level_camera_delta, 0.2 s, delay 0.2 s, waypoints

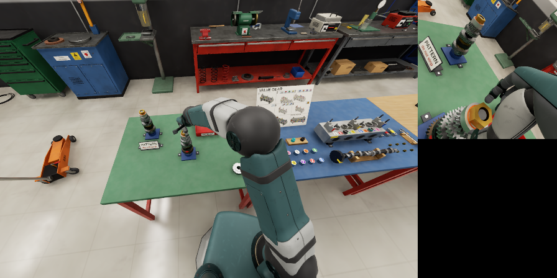R -141 607 529, 0 100 0, -52 0 86, 33, tips 15 13 124, 15 80 125, 7 44 74. Base. Camera 842, 0 79 62, 100 0 0

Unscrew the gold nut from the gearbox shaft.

R499499474500500500501t501499500i500500500m500500500 B501500500
